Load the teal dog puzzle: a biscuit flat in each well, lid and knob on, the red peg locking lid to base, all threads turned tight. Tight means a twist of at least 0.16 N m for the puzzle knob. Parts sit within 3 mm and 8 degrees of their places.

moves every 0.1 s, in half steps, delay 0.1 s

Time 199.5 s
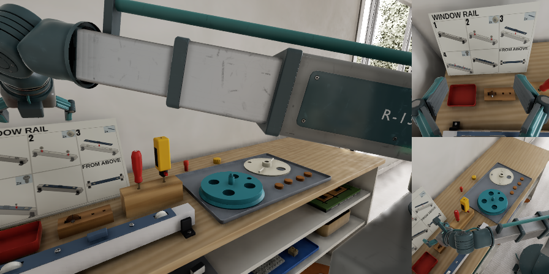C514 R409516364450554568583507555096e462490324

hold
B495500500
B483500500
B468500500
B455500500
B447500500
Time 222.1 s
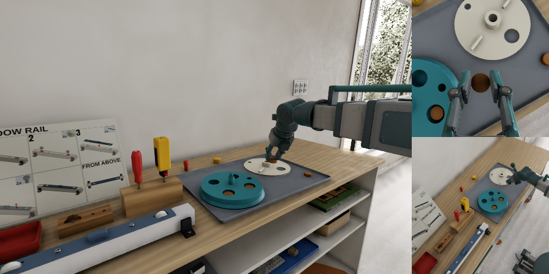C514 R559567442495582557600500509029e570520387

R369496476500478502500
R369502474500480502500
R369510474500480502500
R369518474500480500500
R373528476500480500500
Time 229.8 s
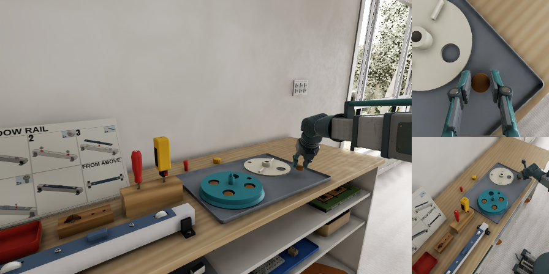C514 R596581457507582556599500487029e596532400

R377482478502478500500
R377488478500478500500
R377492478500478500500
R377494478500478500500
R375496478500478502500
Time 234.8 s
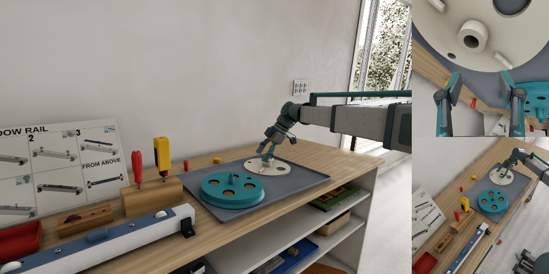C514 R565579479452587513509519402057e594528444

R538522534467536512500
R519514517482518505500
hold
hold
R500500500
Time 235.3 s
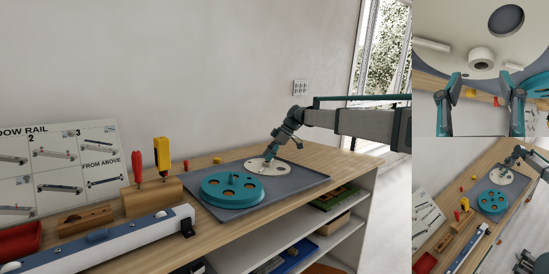C514 R571583484447585506488500401057e603533456

hold
R500508500
R498526498
R498538498
R498538498
R500528498
hold
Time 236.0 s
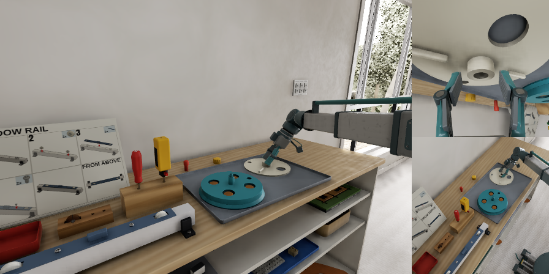C514 R571588484448585506488500401057e603537456

hold
hold
R500500500500500500475
hold
hold
hold
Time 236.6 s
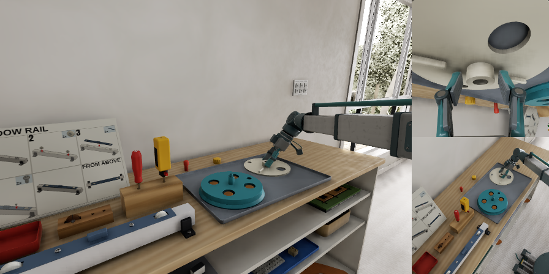C514 R571590484448585506488500401051e603539456

hold
hold
R500496500500502500500
R498478498500508500500
R492454494502518500500
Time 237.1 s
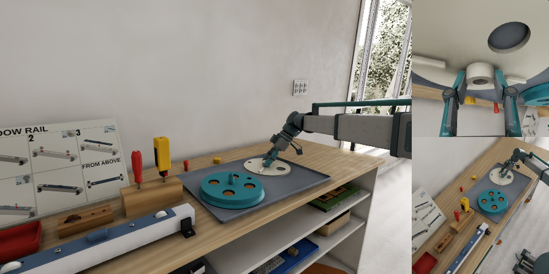C514 R571590484448585506488500401041e603539456

R477430477502536500500
R461422455500556500500
R442428434500572502500
R433440424500582502500
R427456417500588500500
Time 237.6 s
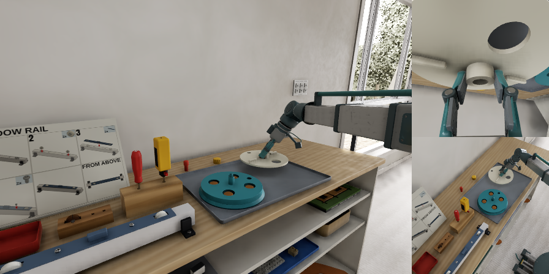C514 R564576476454585525453500412041e596527440

R425464415500592500500
R425472415502592502500
R425478415502592502500
R427484413500592502500
R425488413500594502500
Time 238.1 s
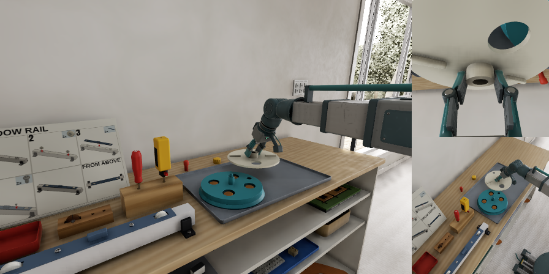C514 R547569457481585549407501462041e571521408

R425490411500594502500
R424494409502592500500
R424498409502586500500
R427504411500576500500
R441510426500560502500
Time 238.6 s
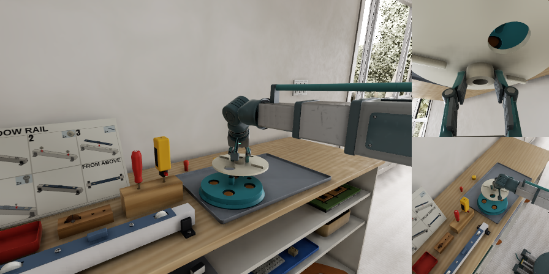C514 R530568437516584551404500530041e539520390

R455514445500544502500
R476510468
R489506487500512500500
hold
R500500500
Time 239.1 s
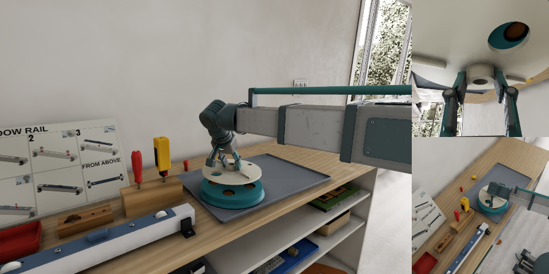C514 R523570428528584546415500553041e524521384

hold
R500500498
R500512498500498500500
R500524498
R500530500498498500500
R500528500
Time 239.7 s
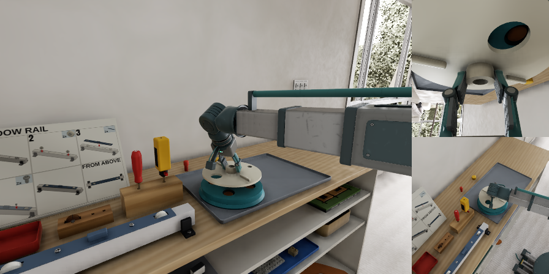C514 R523573428528584546415500552041e524523384

R500524500
R500524500
R500524500
R500524500
R500524500
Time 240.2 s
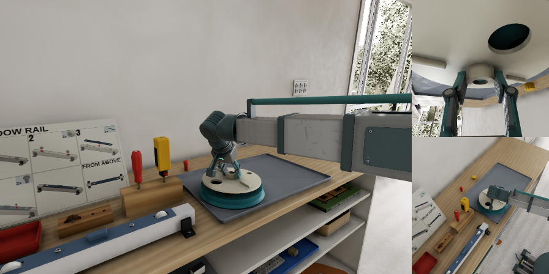C514 R523579428528585545415500552041e524528384

R500522500
R500516500
hold
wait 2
R500502500500500500511
hold
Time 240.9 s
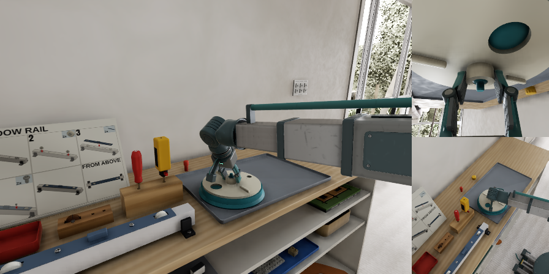C514 R523582428528585545415500552041e524532384

hold
hold
hold
hold
R500486500
R500464500500498500500
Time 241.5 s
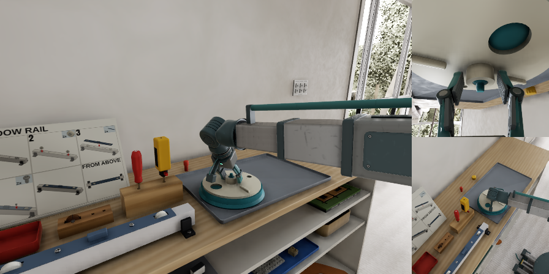C514 R523583428528585545415500552052e524532384

R499446516494488498500
R495440546485474491500
R491446580475456486500
R487460607467442484500
R484474621463430484500
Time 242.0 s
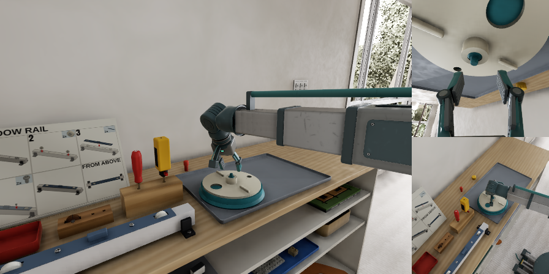C514 R522573434526587542409508540052e524522392

R484484627461422484500
R484494629461416484500
R484500629461412488500
R484506627463410490500
R484510627464408494500
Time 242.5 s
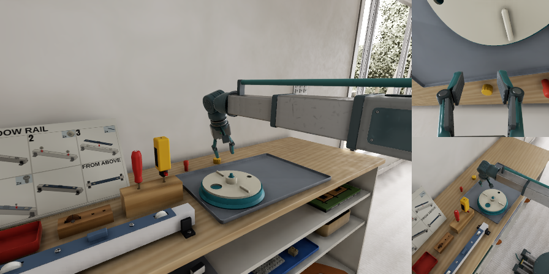C514 R519569462516595527405522479052e523516426

R484518627466410496500
R484526627470410500500
R484538621474414504500
R485550613476420506500
R488560591482432507500
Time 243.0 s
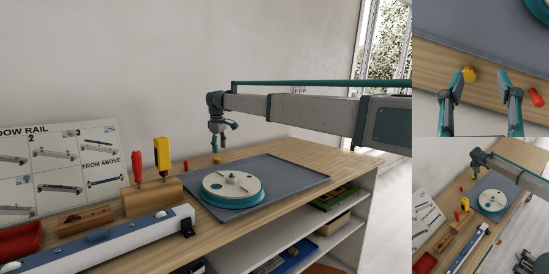C514 R515574490506599509442511420052e524517462

R492562562486448505500
R496548532492466503500
R499526512
R500510504500494502500
R500502500
